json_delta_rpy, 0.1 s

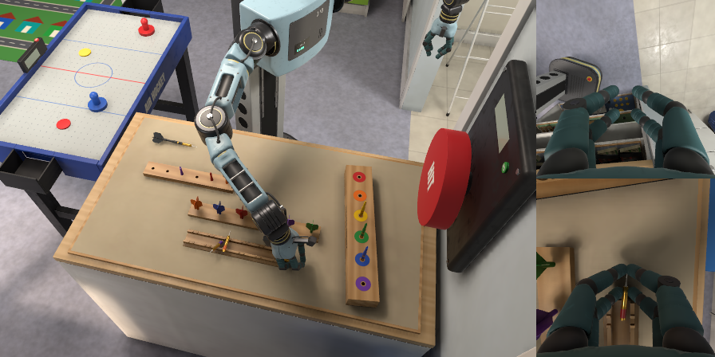R 539 -535 33, 30 18 -94, 50 -87 0, 0, tips 19 -5 131, 19 8 131, -19 10 131, -19 -11 132. L 392 419 123, 0 -3 -100, 95 32 -1, 16, tips 19 16 131, 19 -16 131, -19 -16 131, -19 16 131. Base. Camera 834 -965 1142, -40 43 -81, 73 68 0

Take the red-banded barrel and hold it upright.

{"right": {"position": {"x": 0.0, "y": -0.2, "z": 3.5}}}
